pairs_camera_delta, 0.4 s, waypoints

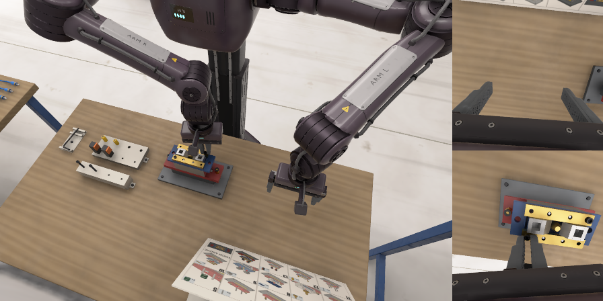R -64 -3 816, 2 49 87, -100 -5 5, 9. L 179 119 714, 3 49 87, -95 -25 17, 110. Base. Camera 857, -3 -49 -87

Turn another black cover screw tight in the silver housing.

R: position x=+4 y=+3 z=-1 rotation rx=+1.0 ry=+24.4 rz=+43.1 grip=-9 | L: position x=+0 y=+0 z=-1 rotation rx=-0.1 ry=-0.2 rz=-0.5 | base forward=+0 left=+0 turn_left=+0.1
